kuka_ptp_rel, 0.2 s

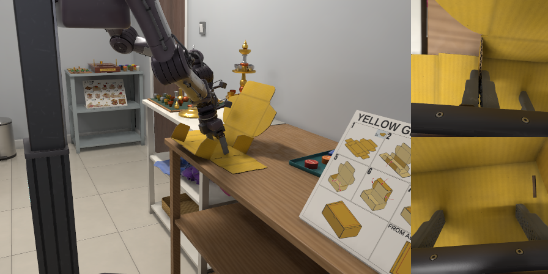R joints 25 -2 -60 54 -6 -57 64, 492 53 17, 35 0 -94, 1 -100 0, 99. L joints 32 29 -49 69 -51 -47 89, 536 194 67, 23 1 -97, 0 -100 -1, 2. Torso joints 925. Base. Camera -160 -1137 456, 43 86 -28, 90 -44 2

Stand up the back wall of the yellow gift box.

R: PTP_REL {A1 0.06, A2 -0.08, A3 0.07, A4 -0.20, A5 -0.06, A6 0.08, A7 -0.03}
R: GRIP(100.0)
L: PTP_REL {A1 -3.37, A2 3.79, A3 -3.42, A4 6.25, A5 10.27, A6 0.13, A7 -1.98}
L: GRIP(1.0)
